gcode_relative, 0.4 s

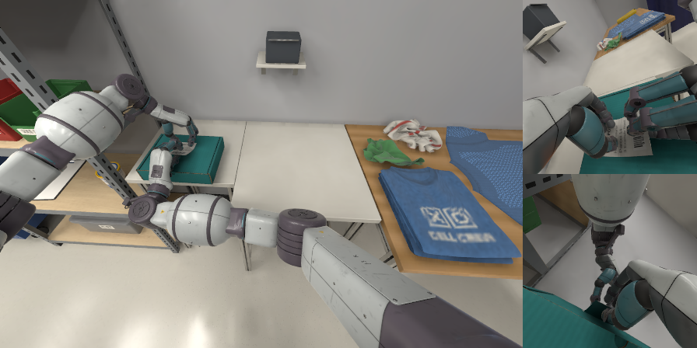R 764 323 95, 91 -10 -40, 39 -8 92, 13, tips 21 41 154, 30 75 155, 6 75 154. L 841 313 83, 1 0 -100, -32 95 0, 18, tips 21 -39 153, 30 -77 155, 6 -77 154. Base. Head 0 48. Camera 217 0 584, 67 0 -74, 0 -100 0

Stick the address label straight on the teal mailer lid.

T2 G91 G1 X-0.2 Y-0.5 Z-6.0 A0.0 B0.0 C0.0 S18.2
